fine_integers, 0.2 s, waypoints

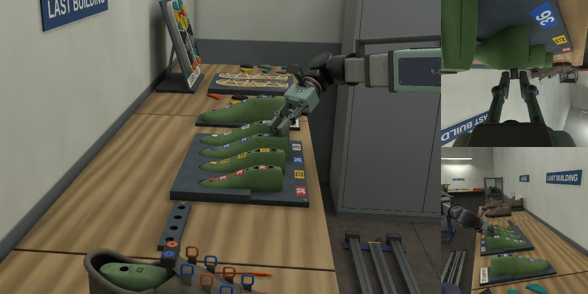R 518 -300 98, 53 66 -53, -77 64 1, 18. Camera 547 1041 517, 8 -94 -34, -100 -9 2
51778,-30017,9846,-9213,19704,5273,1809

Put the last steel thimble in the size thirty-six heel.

51777,-30019,9953,-9211,19698,5273,3155
